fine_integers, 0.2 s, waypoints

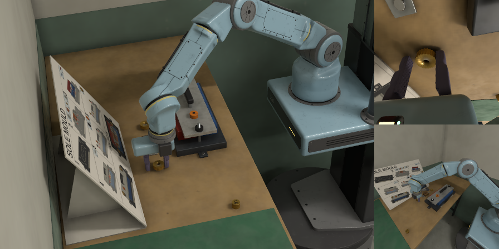R 617 298 16, 1 0 -100, -100 1 -1, 38. Base. Camera 808 1521 1106, -16 -77 -62, -97 24 -4
61666,29785,1632,-22012,22268,-121,3841,0,0,0

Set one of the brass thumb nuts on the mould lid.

61666,29785,1632,-22002,22256,-140,41,2,-36,0
